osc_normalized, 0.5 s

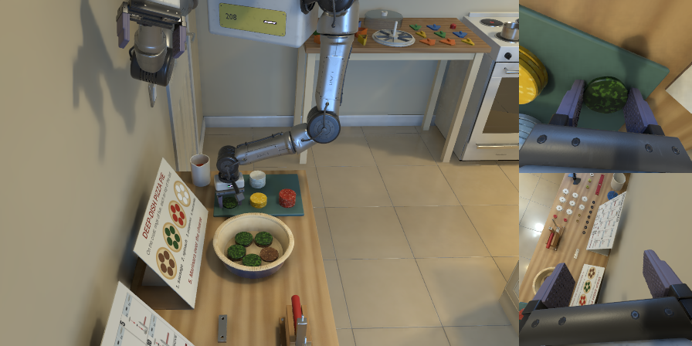R 609 22 727, 64 31 -70, 69 -63 35, 94. L 221 -26 24, 0 0 -100, 58 -81 0, 55. Base. Camera 1296 525 1044, -74 -30 -60, -39 92 1

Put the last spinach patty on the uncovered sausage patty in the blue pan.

[0.000, 0.000, 0.000, 0.000, 0.000, 0.000, -1.00, 0.007, 0.002, 0.113, 0.000, 0.000, 0.000, -0.14, 0.000, 0.000, 0.000]
